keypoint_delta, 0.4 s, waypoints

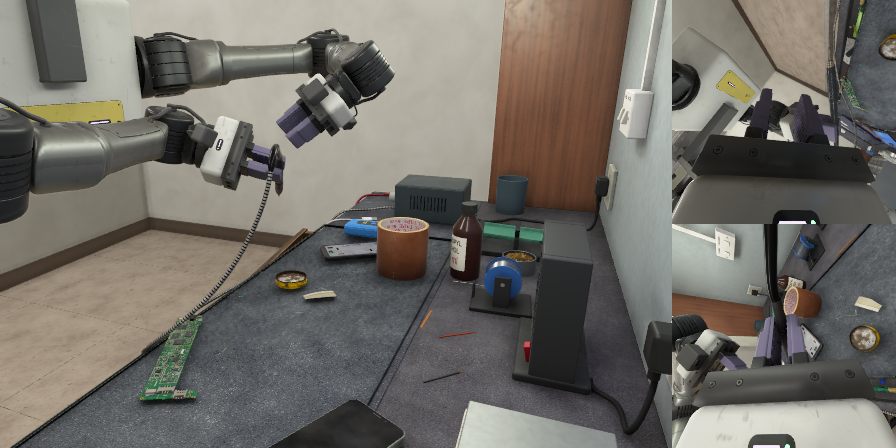R -95 155 773, 96 29 -4, -27 81 -52, 11. L -81 117 914, -79 61 -9, 47 50 -72, 30. Base. Camera 1117, 0 30 95, 100 1 0

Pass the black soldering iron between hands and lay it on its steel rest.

R464514537501436517519427519 L500515497493485483487475471 B500500500
